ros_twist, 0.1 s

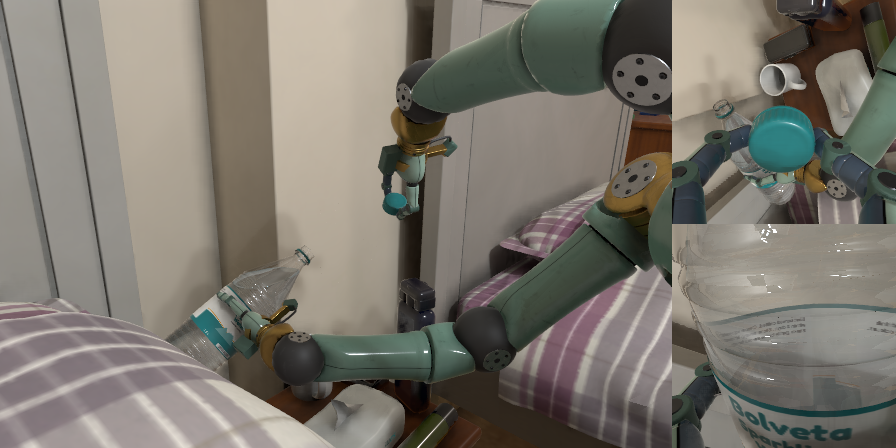R 632 -300 225, 60 -80 -1, -36 -27 -89, 77, tips 0 -30 99, 0 58 89. L 398 -232 410, 10 -49 -87, -34 80 -49, 24, tips 0 17 96, 0 -19 96. Camera 504 416 605, -4 -95 -32, -100 4 0

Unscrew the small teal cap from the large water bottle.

right_twist: {linear: {x: 0.006, y: 0.001, z: -0.004}, angular: {x: 0.03, y: -0.03, z: 0.04}}
right_gripper: {position: 0.062}
right_thumb: {thumb_x: 0.000, thumb_y: 0.000, thumb_z: 0.000}
right_index: {index_x: 0.000, index_y: 0.000, index_z: 0.000}
left_twist: {linear: {x: 0.000, y: 0.000, z: 0.000}, angular: {x: 0.00, y: 0.00, z: 0.00}}
left_gripper: {position: 0.010}
left_thumb: {thumb_x: 0.000, thumb_y: 0.000, thumb_z: 0.000}
left_index: {index_x: 0.000, index_y: 0.000, index_z: 0.000}
